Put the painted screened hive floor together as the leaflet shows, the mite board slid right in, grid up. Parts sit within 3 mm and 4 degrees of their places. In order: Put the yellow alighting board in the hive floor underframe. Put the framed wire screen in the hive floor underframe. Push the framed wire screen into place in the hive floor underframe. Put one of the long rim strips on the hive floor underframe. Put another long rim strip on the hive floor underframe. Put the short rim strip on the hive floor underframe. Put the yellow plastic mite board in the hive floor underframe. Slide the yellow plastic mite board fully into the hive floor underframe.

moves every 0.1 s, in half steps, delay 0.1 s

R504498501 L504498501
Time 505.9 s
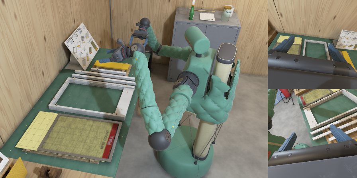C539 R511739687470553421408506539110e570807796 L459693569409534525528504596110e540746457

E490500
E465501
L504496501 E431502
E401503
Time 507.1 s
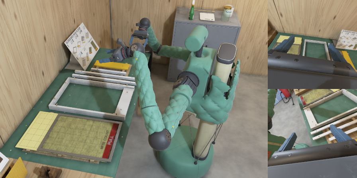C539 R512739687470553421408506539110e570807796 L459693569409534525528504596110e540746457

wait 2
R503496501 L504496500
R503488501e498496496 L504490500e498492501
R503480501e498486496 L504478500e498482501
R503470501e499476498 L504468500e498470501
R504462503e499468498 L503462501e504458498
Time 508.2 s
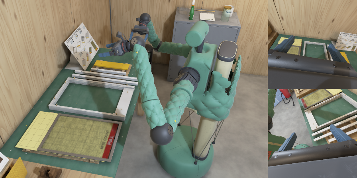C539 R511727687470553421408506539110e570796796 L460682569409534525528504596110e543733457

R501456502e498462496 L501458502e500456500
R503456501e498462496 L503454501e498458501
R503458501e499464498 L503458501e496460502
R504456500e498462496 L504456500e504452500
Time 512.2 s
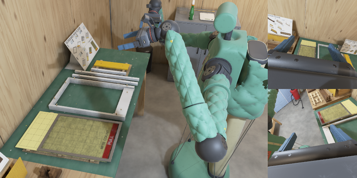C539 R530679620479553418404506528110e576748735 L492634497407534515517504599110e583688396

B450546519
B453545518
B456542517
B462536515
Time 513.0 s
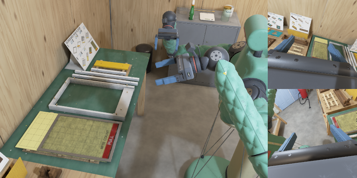C539 R552680565487553416402506519110e587749685 L526634439406534506507503600110e629686347

B492508503
hold
hold
hold
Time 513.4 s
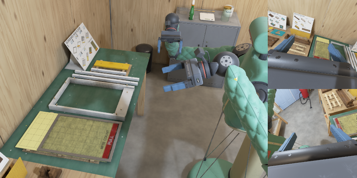C539 R555680559488553416402506518110e589749679 L530634432406534505506504600110e635685341

hold
hold
hold
hold
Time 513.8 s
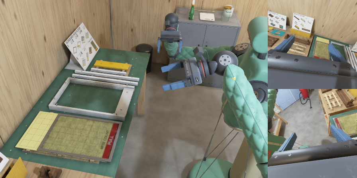C539 R555680559488553416402506518110e588748679 L530634433406534505506504600110e632688342

hold
hold
hold
hold
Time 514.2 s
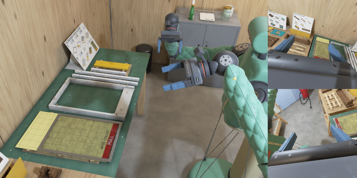C539 R555680559488553416402506518110e588748679 L530634433406534504506504600110e633687342

R498500499500502500500
R484504500499506496500e503498503
R461510502498510492500e504492507
R437518506499516490500e505488513
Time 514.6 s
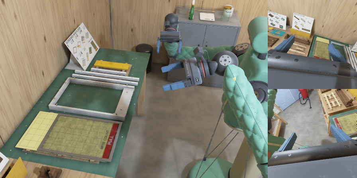C539 R553680559487553416402508519110e589748679 L530634432406534505506504600110e632688342

R415528507498522486500e508484516
R394540513498528484500e512476522
R374556524499534482500e518476530
R357574539499542482500e521472534
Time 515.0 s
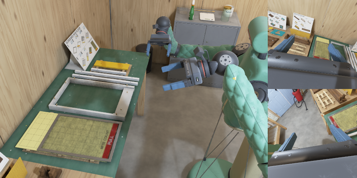C539 R535686560481554418407518533110e591744683 L530634433406534504506504600110e633687342

R344592559500548484500e526468537
R336610585502552485500e528464538
R333626615504554484500e531462540
R341640644507556488500e535464541
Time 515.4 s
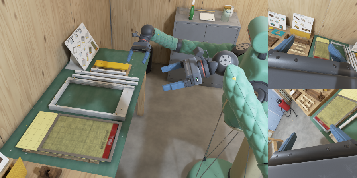C539 R503706571463558427426529561110e597737692 L530634433406534505506504600110e632687342

R349650677510560491500e540460543
R371650704511558495500e539462540
R392652732514558498500e543468539
R420642745516554500500e542470535
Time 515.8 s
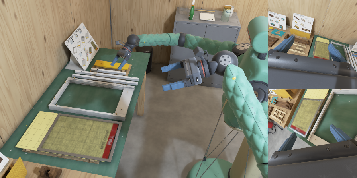C539 R470737606443565450458529586110e605729701 L530634433406534505506504600110e632688342

R446634757519550501500e541468533
R470622764519546503500e538472529
R493606754520542505500e538478525
R513588734520536505500e535480522
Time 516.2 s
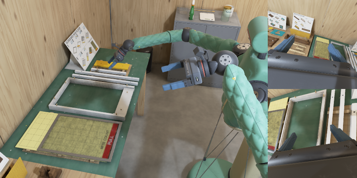C539 R457766657430569481491518598110e616722709 L530634433406534505506504600110e632689342

R524570713519530503500e529482517
R531554684517524502500e524490512
R534538648513518503500e519494510
R531528614511514503500e514494507
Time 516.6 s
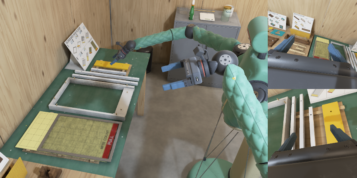C539 R461782701427568505512506599110e624718714 L530634433406534505506504600110e632689342

R521516573509510502500e498498500
R511506536
R505498513
hold
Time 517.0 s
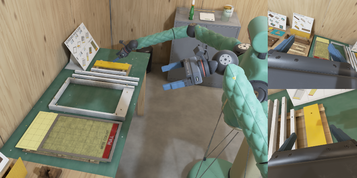C539 R465787719427567514519500598110e628716716 L530634433406534504506504600110e632689342

hold
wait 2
R504496499
R504494499
R504494499
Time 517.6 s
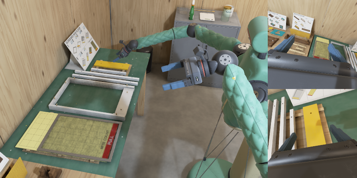C539 R465787719427567514519500598110e628716716 L530634433406534505506504600110e631689342

hold
hold
R498504500
R494514500
R488528501
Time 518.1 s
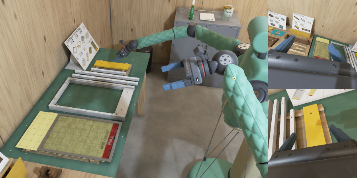C539 R465787719427567514519500598110e628717716 L530634433406534504506504600110e632689342

R482540503
R480548503
R478550504
R480550503e456524472
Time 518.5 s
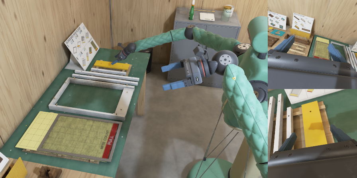C539 R461795719427567514519500598110e623721713 L530634433406534504506504600110e632689342

R480544503
R486530502
R492520502
hold
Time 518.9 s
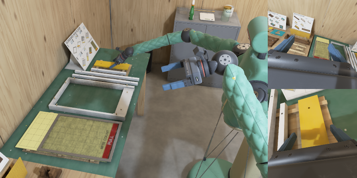C539 R457805720427567514519500598110e617725709 L530634433406535504506504600110e632688342

hold
hold
R502498500500500500462
hold
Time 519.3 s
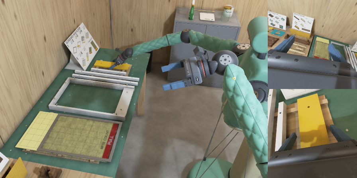C539 R456806720427567514519500598110e616726708 L530634433406534505506504600110e632689342

hold
hold
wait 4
R504484499
R503468497
